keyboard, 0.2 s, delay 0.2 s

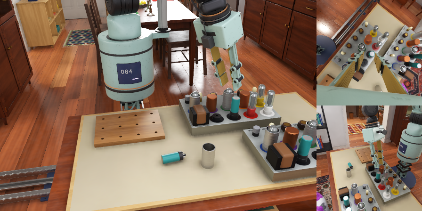R 233 417 844, 30 94 15, 60 -7 -80, 45. Base. Camera 617, -2 52 86, 100 3 0

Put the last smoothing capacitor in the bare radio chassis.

> a33 f13 s29 i3 e3 l4
